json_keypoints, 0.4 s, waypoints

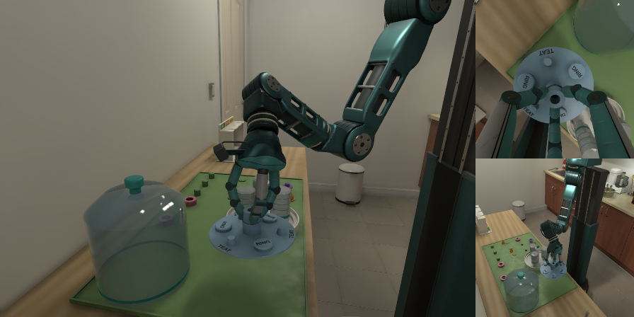R 427 273 163, 11 12 -99, 25 -96 -9, 25, tips 0 -20 152, 18 11 152, -19 11 153. Base. Camera 383 749 421, 14 -94 -30, -99 -15 -1
{"arm": {"points": [413.5, 258.0, 281.3, 421.5, 294.7, 165.1, 433.0, 251.0, 160.9], "thumb": [0.0, -20.4, 152.2], "index": [18.3, 10.5, 152.1], "middle": [-18.7, 10.8, 152.6]}, "base": [0.0, 0.0, 0.000]}

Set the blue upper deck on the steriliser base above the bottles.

{"arm": {"points": [410.6, 221.7, 327.8, 427.5, 241.8, 209.7, 421.8, 211.6, 207.7], "thumb": [0.0, -5.4, 145.1], "index": [0.8, 0.1, 142.2], "middle": [-0.7, 0.5, 142.2]}, "base": [0.2, 0.0, 0.000]}
